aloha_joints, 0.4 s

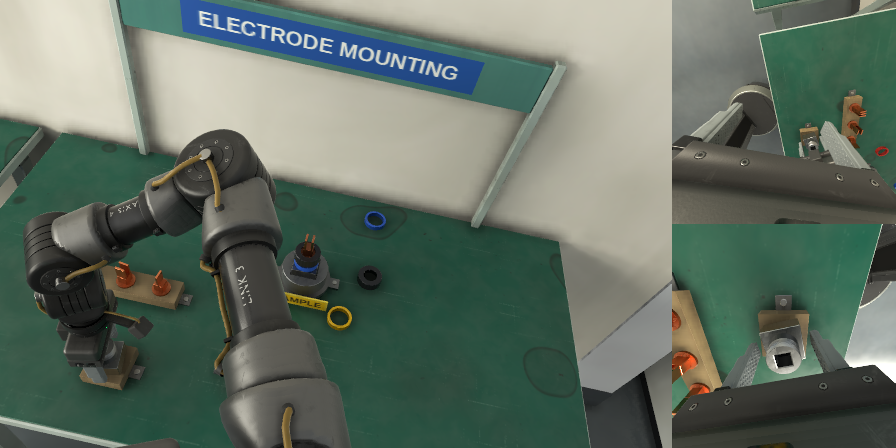R joints 94 1 -115 103 -65 -1 111, 438 -29 52, 0 0 -100, -98 18 0, 70. L joints 125 29 -116 118 -69 23 -138, 464 209 261, 0 0 -100, 71 -71 0, 110. Torso joints 755. Camera -1 -209 903, 60 -25 -76, -23 -96 14
[2.178, 0.509, -2.018, 2.067, -1.203, 0.399, -2.415, 1.00, 1.647, 0.024, -2.000, 1.799, -1.137, -0.021, 1.932, 0.64, 0.755]

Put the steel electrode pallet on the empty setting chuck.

[2.177, 0.509, -2.018, 2.067, -1.203, 0.399, -2.415, 1.00, 1.646, 0.023, -2.000, 1.796, -1.137, -0.020, 1.930, 0.36, 0.755]
